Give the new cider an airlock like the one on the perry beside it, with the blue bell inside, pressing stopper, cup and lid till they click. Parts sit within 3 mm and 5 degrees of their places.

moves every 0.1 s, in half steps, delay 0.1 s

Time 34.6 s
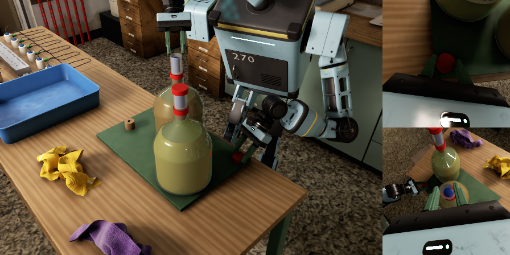C536 R487612509505574433400500492034e455558616 L539697477444578471454500589046e638689505

R499494507 L500492500500500500490e495502503
R495484522500498500500 L500476500
R483486545502494499500 L494452505500504500500
R468496568502488499500 L483426515500510500500
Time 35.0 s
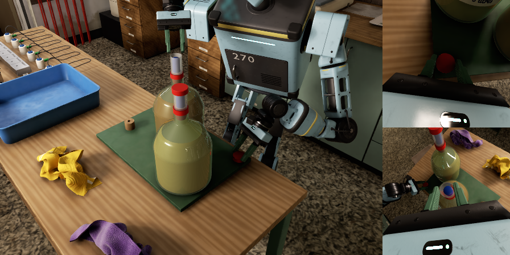C536 R486611511505574433400500492034e454559618 L539695477444578471454500589046e637689504

R453512579503484501536e442612575 L472412524500514500500
R447526580503482501500 L464408532500514500500e438456434
R444540574503482501500 L462408533502514499500e446430413
R446552565503482501500 L464410532502516499500e449416413
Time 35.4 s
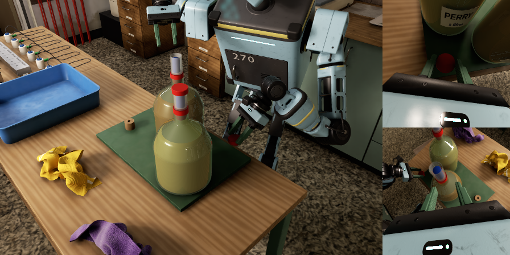C536 R477613527513575435402500480052e442582634 L533677482441577476462500592046e625683494

R450556554504484500500 L463412535500516500500e448410421
R458546544504488500500 L460412538500514500500e447400428
R470532531503492501500 L462410537502514499500e445394439
R485516516503496501500 L462408537503516501500e446396455
